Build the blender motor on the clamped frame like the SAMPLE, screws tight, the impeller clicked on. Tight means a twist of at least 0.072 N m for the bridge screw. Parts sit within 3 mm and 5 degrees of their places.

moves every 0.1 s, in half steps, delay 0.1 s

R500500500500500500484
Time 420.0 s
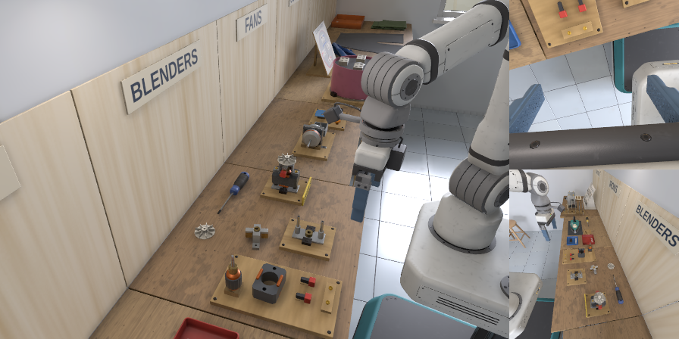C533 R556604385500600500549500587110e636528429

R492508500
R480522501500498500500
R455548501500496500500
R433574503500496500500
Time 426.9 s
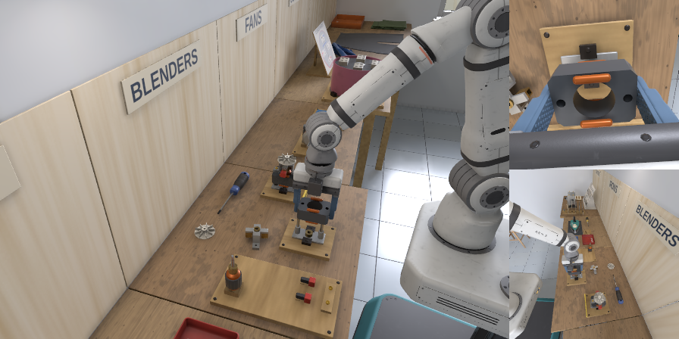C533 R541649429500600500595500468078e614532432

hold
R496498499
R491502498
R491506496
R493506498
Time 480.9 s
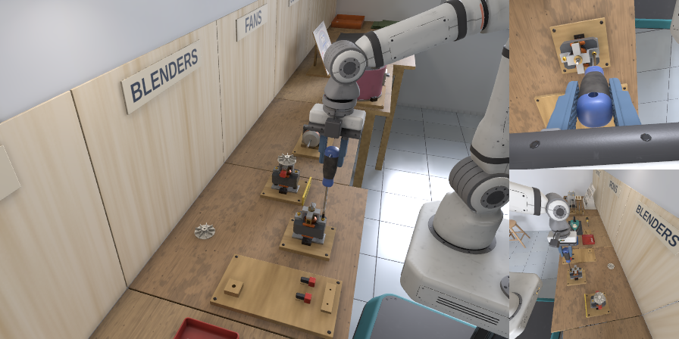C533 R547610428500600500596500472031e637528433

R492498500498382500500
R491498498500382500500
R493500496500382500500
R494500493500380500500
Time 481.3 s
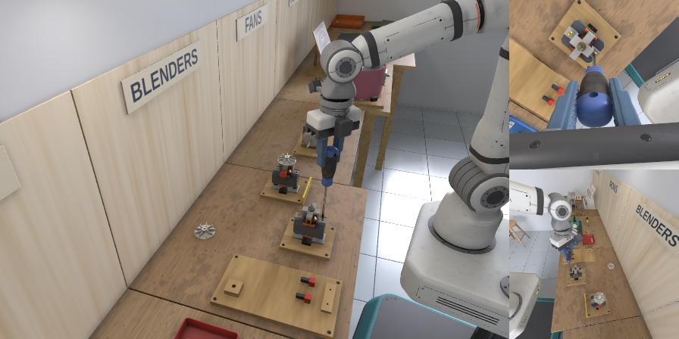C533 R546610428500600500583500555031e636528433

R494500493500380498500
R496500493500382498500
R498500492500382500500
R500498494500382500500
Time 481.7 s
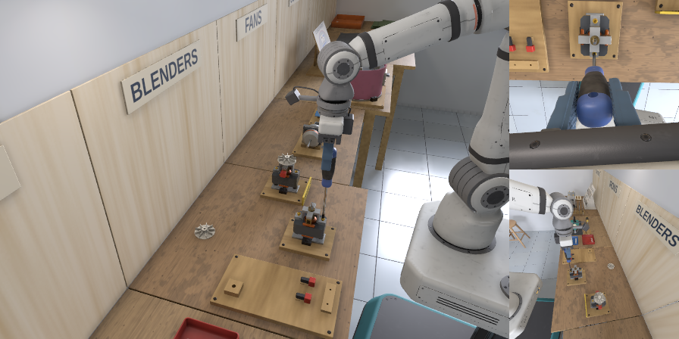C533 R545610426500600500510500599031e634528433

R502498493500382500500
R504500493500380500500
R506500492500380500500
R507498494500382498500
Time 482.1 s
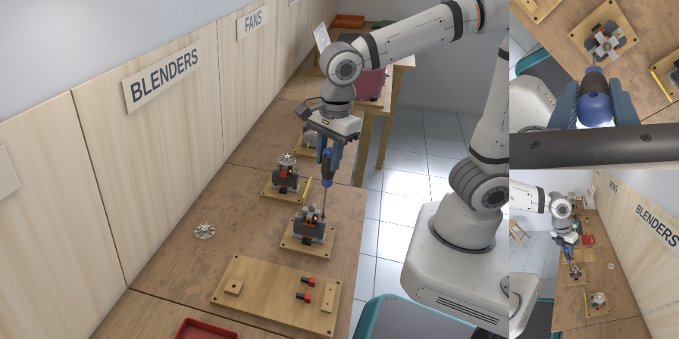C533 R545610425500600500430500571031e635528433

R507498496500382498500
R508500498500382500500
R508504500500380500500
R506506500500396500500
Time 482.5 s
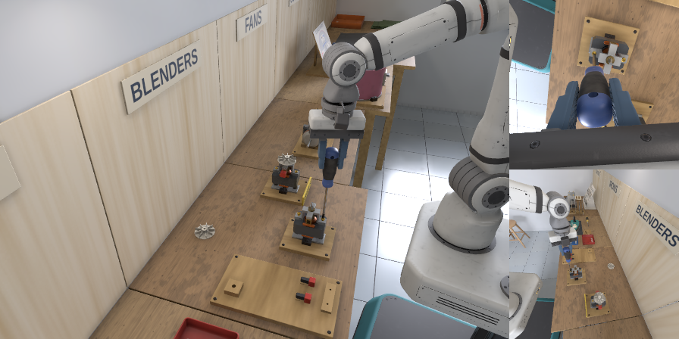C533 R547610424500600500400500492031e636528433

R500504502500480500500
R496502499500568500500
R492502500500612500500
R492502502500620500500
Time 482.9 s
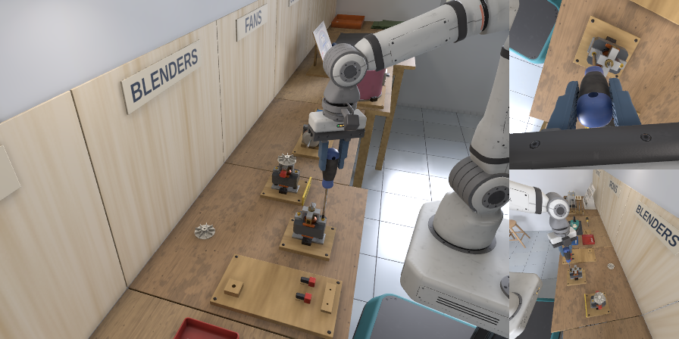C533 R547610424500600500400500494031e636528433

R493502504500622500500
R493502506500624500500
R493502506500622500500
R496502507502622500500
